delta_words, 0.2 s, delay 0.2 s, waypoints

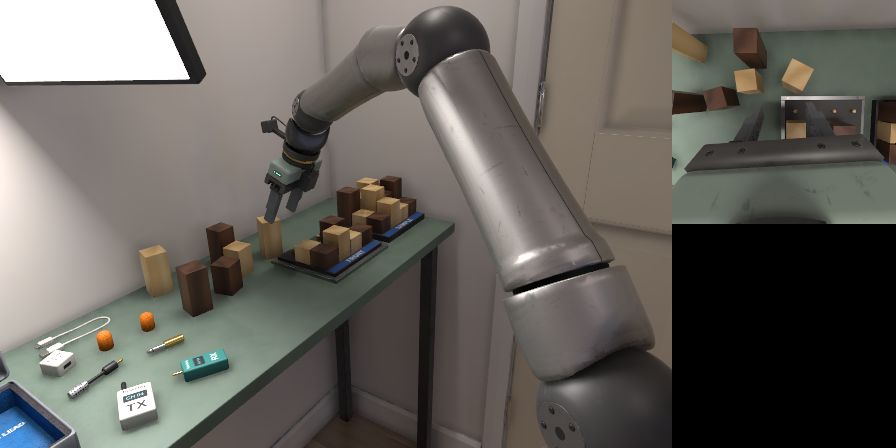R -125 340 930, -36 91 22, 53 0 85, 60. Base. Camera 462, -2 37 93, 100 5 0

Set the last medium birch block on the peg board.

R left 75 down 20 near 30 ccw 2 B500500500
